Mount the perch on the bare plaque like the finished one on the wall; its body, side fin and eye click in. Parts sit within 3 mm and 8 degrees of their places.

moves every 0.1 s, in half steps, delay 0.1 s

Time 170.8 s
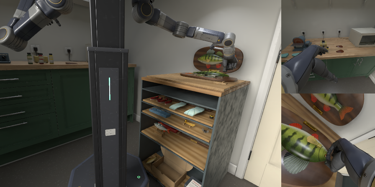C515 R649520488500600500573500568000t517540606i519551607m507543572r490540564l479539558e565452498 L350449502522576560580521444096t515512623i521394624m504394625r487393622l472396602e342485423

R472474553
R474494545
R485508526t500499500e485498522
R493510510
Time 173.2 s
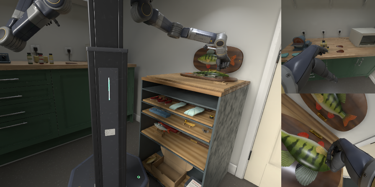C515 R644520498502600502573497568000t517544602i520554604m506543570r490540562l479540556e559453506 L348450502523576561580520444096t515512623i521394624m504394625r487393622l472396602e342485423

Rt506526479i507470479m500500497r500501497l500500498
Rm500500497l500500498
R497548498t505525480i506471481m500500497r500501497l500500498
R497538498t505522484i506474484m500500497r500501497l500501498
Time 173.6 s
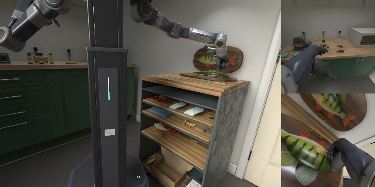C515 R644520498503600503573496568000t517544602i520554604m506543566r490541559l479540553e559453506 L348450502523576561580520444096t515512623i521394624m504394625r487393622l472396602e342485423

R498524499t504519488i505477488m500500497l500501498
R500510500t503515491i504480491m500500497r500501497l500501498e499494504
R500500500t503514492i503483492e498488506
R499496497t502509494i502490494m500500502r500500501l501499501
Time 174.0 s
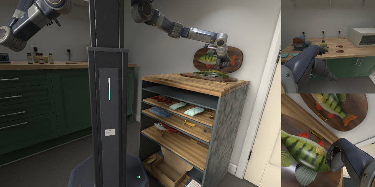C515 R644519499501600501573499568000t517542605i519551606m507543563r490542556l478541551e559452507 L350450502523576560580521444096t515512623i521394624m504394625r487393622l472396602e342485423

R498494496t501498499i500503499m500500505r500498507l500499503
R497494498t500490501i498512501m500500510l501498508
Rt500489502i498513502m500500509
R498502499t500491502m500500507r500500502
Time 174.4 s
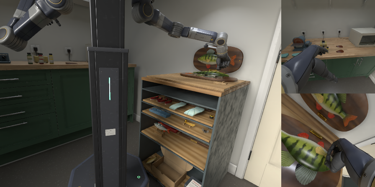C515 R644519499500600500573500568000t518536605i519557607m507543569r490540562l479539556e559451507 L350449502522576560580521444096t515512623i521394624m504394625r487393622l472396602e342485423

R501506498m500500502r500500502
R501508498m500500501r500500502l500500501
R500508500r500500502l500500501
R500504500r500500502
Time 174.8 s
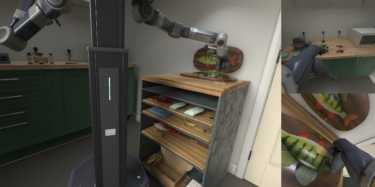C515 R644520499500600500573500568008t518530607i518564608m507543574r490540564l479539559e559452507 L350449502523576560580521444096t515512623i521394624m504394625r487393622l472396602e342485423

hold
hold
Rt500504500i501495500
Rt500505500
Ri501495500
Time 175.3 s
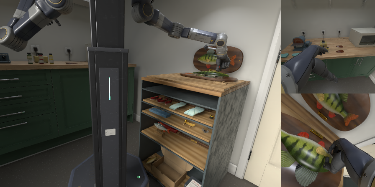C515 R644521499500600500573500568006t518532607i518562608m507543574r490540565l479539559e559452507 L350449502523576560580521444096t515512623i521394624m504394625r487393622l472396602e342485423

Rt500500499i500495500
Rt500497500i500495500
Rt500498499i500499499
R499500497t500501499i500498498
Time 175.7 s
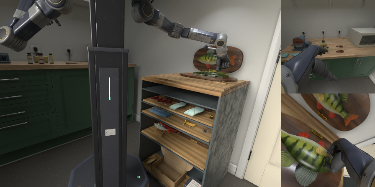C515 R644521499500600500573500568003t518532607i518557609m507543574r490540565l479539559e559452507 L350449502523576560580521444096t515512623i521394624m504394625r487393622l472396602e342485423

Rt500505498i501496497m500500497r500501498l500500498
Rt500506497i501495497r500500497l501500497
Rm500500497
Rt500505498i501493497m500500497r500500497l501501497
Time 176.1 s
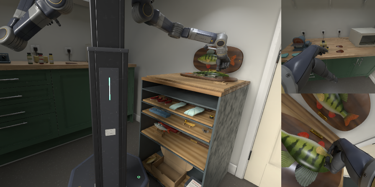C515 R644521499500600500573500568001t518534606i519557608m507543571r490540563l479539557e559452507 L350449502523576560580521444096t515512623i521394624m504394625r487393622l472396602e342485423

Rm500500497r500500497
Rm500500497l500500498
Rm500500497r500500497l500500498
hold
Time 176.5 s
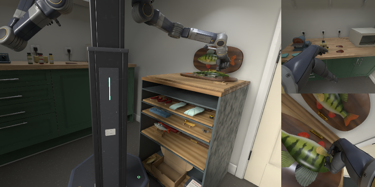C515 R644521499500600500573500568001t518534606i518557608m507543568r491540560l479540555e559452507 L350449502523576560580521444096t515512623i521394624m504394625r487393622l472396602e342485423

R499498497m500500497r500501497l500501498
R499494497
hold
R499492497m500501498r499501499l500501498
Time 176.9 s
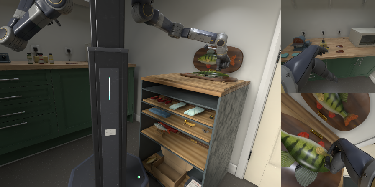C515 R644520499500600500573500568001t518534606i518557608m507543565r491541557l479541552e559452507 L350450502522576560580521444096t515512623i521394624m504394625r487393622l472396602e342485423

hold
hold
Rm500501499r500501499
hold
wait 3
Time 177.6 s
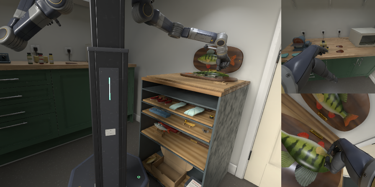C515 R644520499500600500573500568002t518534607i518556608m507545563r490542556l478541551e559452507 L350449503522576560580521444096t515512623i521394624m504394625r487393622l472396602e342485423

Rt500503499i500497498
Rt500500499i500499500
Rt500498500i500502500
Rt500497500i500503500
Rt500495500i499505500
Rt500497500i499507500m500499505r500500503l500500503
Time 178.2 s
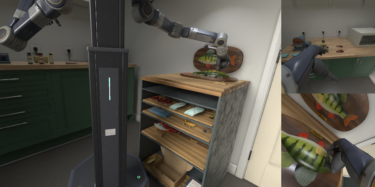C515 R644520499500600500573500568004t518532606i518558608m507545563r490542556l478541551e559452507 L350450502523576560580521444096t515512623i521394624m504394625r487393622l472396602e342485423

Rt500499500m500499506r500499504l500499503
Ri500503499m500500506r500498508l501498506
R497488498t499494500i499507499m499500506l500499503
R495470497t498485502i498515501m499500505
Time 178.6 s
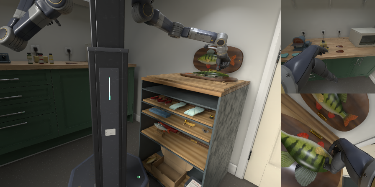C515 R644520499500600500573500568010t518529607i518564608m507544568r490541560l478540554e559452507 L350450502523576560580521444096t515512623i521394624m504394625r487393622l472396602e342485423

R488450489505500496500t497481509i498522513m500499505r500500502l500500502
R473434475509500489500t498480516i498522518r500500502e490464522
R456428458517500482500t502474515i500522514e485460526
R441432448522500478500t501478508i500519503l500500502e491464518
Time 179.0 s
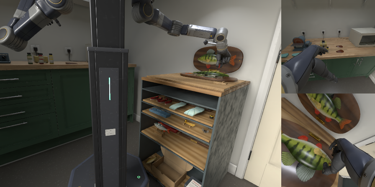C515 R642510497504600504573495568039t515511616i515587620m506543574r490540565l478540557e558447510 L350449503522576560580521444096t515512623i521394624m504394625r487393622l472396602e342485423

R430440439525500473500t500486501e498468506
R425444433527498470500t498494499e506476494
R424446430529498471500l501499501e520480477
R427448429529500471500e530482462
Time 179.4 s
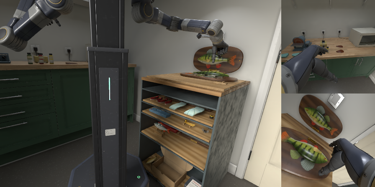C515 R628496485524595521569468565069t516489623i515604624m507543574r490540566l478540559e556440513 L350450502523576560580521444096t515512623i521394624m504394625r487393622l472396602e342485423

R436456440524500475500e531488458
R452466456518498483500
R473480472512498489500
R489492488
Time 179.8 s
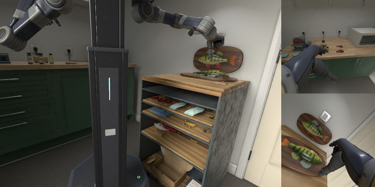C515 R615486474540584537561445557070t515488623i515604624m507543574r490540566l479539560e562437505 L350449502522576560580521444096t515512623i521394624m504394625r487393622l472396602e342485423

R498500496
hold
hold
hold
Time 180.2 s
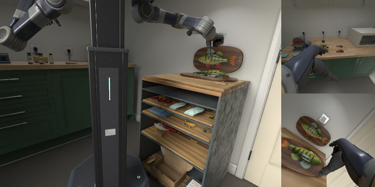C515 R614485473542582539559442556070t515488623i515604624m507543574r490540566l479539560e563437504 L350450502523576560580521444096t515512623i521394624m504394625r487393622l472396602e342485423

hold
hold
hold
hold
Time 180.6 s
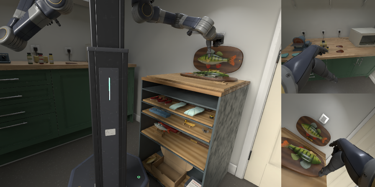C515 R614485472542582539559443556070t515488623i515604624m507543574r490540566l479539560e563437504 L350450502523576560580521444096t515512623i521394624m504394625r487393622l472396602e342485423

hold
hold
hold
hold
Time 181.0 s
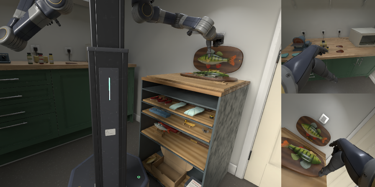C515 R614485472542582539559443556070t515488623i515604624m507543574r490540566l479539560e563437504 L350450502523576560580521444096t515512623i521394624m504394625r487393622l472396602e342485423

done
